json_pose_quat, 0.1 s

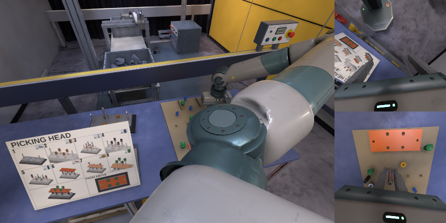R 146 -681 108, 0 -1 -100, 86 51 0, 26. L 497 155 367, 0 0 -100, 0 100 0, 128. Base. Head -62 45. Camera 90 -74 719, 33 -63 -70, -89 -46 0
{"right": {"position": [0.146, -0.681, 0.108], "rotation": [0.001, 0.496, 0.868, -0.004], "gripper": 0.026}, "left": {"position": [0.497, 0.155, 0.367], "rotation": [0.001, 0.000, -1.000, -0.001], "gripper": 0.128}, "base": [0.000, 0.000, 0.000], "head": [-1.089, 0.778]}

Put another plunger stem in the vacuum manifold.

{"right": {"position": [0.166, -0.679, 0.124], "rotation": [-0.003, 0.490, 0.872, -0.001], "gripper": 0.000}, "left": {"position": [0.498, 0.155, 0.366], "rotation": [0.000, 0.000, -1.000, 0.000]}}
